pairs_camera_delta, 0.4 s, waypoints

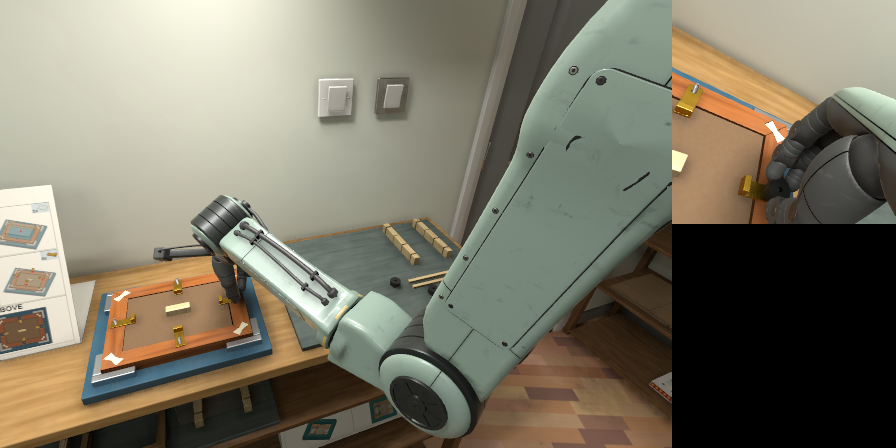R -206 133 757, -5 85 53, -11 -53 84, 14, tips 16 38 148, 31 70 149, 7 72 150, -13 49 74. Base. Camera 588, 5 -85 -52

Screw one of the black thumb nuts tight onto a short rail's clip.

position x=+0 y=-1 z=+0 rotation rx=-0.4 ry=+5.7 rz=+3.4 grip=-14 thumb thumb_x=+8 thumb_y=+20 thumb_z=-6 index index_x=-2 index_y=-8 index_z=-3 middle middle_x=+0 middle_y=-12 middle_z=-5 ring ring_x=+0 ring_y=+2 ring_z=-5 | base forward=+0 left=+0 turn_left=+0.0
